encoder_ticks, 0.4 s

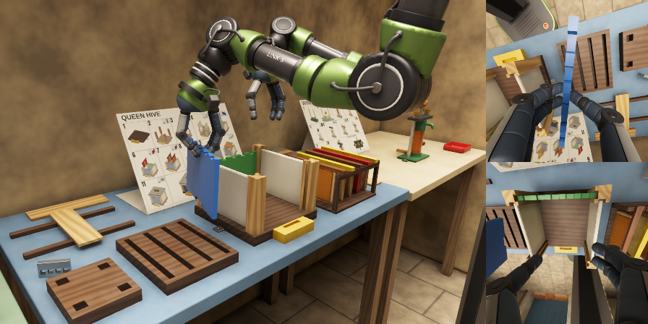R joints -2 5 107 46 -96 125, 484 -106 286, -10 15 -98, -31 -94 -12, 75, tips 0 -46 145, 12 45 147, -12 45 147. L joints -14 6 101 -33 -89 -121, 521 163 242, -4 -4 -100, 65 76 -6, 4, tips 0 11 145, 12 -11 147, -12 -11 147. Torso joints 815. Base. Camera 114 828 455, 40 -87 -29, -90 -43 3
2026,2105,3262,2575,951,3468,75,0,-46,145,12,45,147,-12,45,147,1886,2114,3195,1678,1041,672,4,0,11,145,12,-11,147,-12,-11,147,815,0,0,2048

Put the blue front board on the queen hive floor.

2026,2105,3262,2575,951,3468,76,0,-47,145,12,46,147,-12,46,147,1809,2091,3352,1724,989,482,0,0,-4,138,12,1,141,-12,2,141,815,0,0,2048
